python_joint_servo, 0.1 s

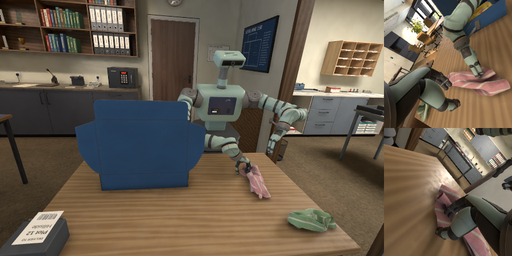R joints 67 28 -57 77 112 -73 -29, 502 30 15, -1 5 -100, -13 99 5, 34, tips 13 16 104, 17 62 105, 4 63 105. L joints 65 64 -45 109 100 -75 27, 525 159 152, 0 0 -100, -65 76 0, 33, tips 12 -16 105, 18 -61 105, 3 -62 105. Torso joints 210. Base. Camera 1302 -373 566, -93 14 -35, 13 99 5
right.servo_j([1.178, 0.485, -0.996, 1.339, 1.947, -1.271, -0.499])
right.gripper.move(0.034)
right.move_thumb(0.013, 0.016, 0.104)
right.move_index(0.017, 0.062, 0.105)
right.move_middle(0.004, 0.063, 0.105)
left.servo_j([1.131, 1.114, -0.784, 1.900, 1.747, -1.303, 0.472])
left.gripper.move(0.033)
left.move_thumb(0.012, -0.016, 0.105)
left.move_index(0.018, -0.061, 0.105)
left.move_middle(0.003, -0.062, 0.105)
torso.move(0.210)
base.move(0.000, 0.000, 0.000)

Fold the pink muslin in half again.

right.servo_j([1.173, 0.481, -0.996, 1.332, 1.943, -1.268, -0.507])
right.move_index(0.018, 0.063, 0.105)
left.move_thumb(0.012, -0.016, 0.104)
left.move_index(0.018, -0.062, 0.105)
left.move_middle(0.004, -0.062, 0.105)
